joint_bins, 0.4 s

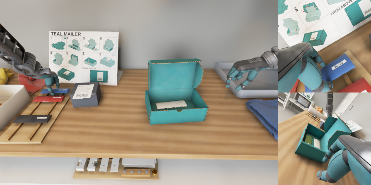R joints -40 68 -81 98 -124 -53 128, -136 -254 126, 14 21 -97, 55 79 26, 14, tips 15 27 124, 15 67 125, 7 43 74, -10 40 66. L joints -4 63 -49 78 147 -6 -93, 334 447 29, -1 0 -100, -91 41 0, 26, tips 15 -19 124, 15 -76 125, 6 -44 70, -10 -40 61. Torso joints 591. Base. Camera -486 324 471, 76 -33 -55, -41 -91 -1

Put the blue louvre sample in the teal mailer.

128 128 128 128 128 128 128 37 128 128 128 128 128 128 128 128 128 128 128 128 127 141 124 144 129 134 136 30 128 128 128 128 128 128 128 128 127 128 127 127 128 128 128 128
